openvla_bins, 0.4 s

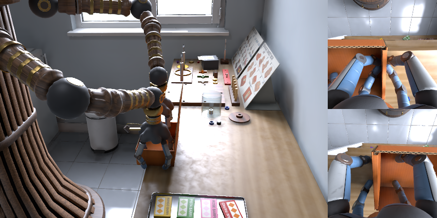R -34 209 1302, 3 90 44, 77 -30 57, 101, tips 0 -59 179, 61 0 179, -1 62 179, -59 0 179. L -18 103 1489, 2 87 49, -62 -37 69, 13, tips 0 20 173, 13 -1 170, 1 -13 170, -15 4 171. Base. Camera 799, -3 -89 -45

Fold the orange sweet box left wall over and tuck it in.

128 128 128 128 128 128 125 128 128 128 126 128 128 128 126 127 128 128 128 128 128 128 128 128 128 23 128 137 132 135 125 131 130 121 131 116 130 134 128 128 128
